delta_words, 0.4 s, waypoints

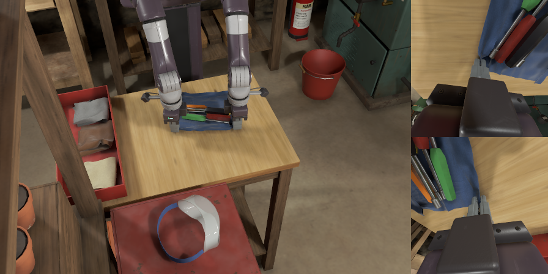R -135 1059 1021, 0 100 10, -6 9 -99, 7. L 80 1057 1024, 0 100 5, -9 -5 99, 2. Base. Camera 1874, -2 74 68, 100 3 0

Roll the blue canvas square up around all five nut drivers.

R left 1 up 7 away 3 tipnear 2 open 1 L up 5 away 2 tipnear 1 cw 1 close 2 B500500500
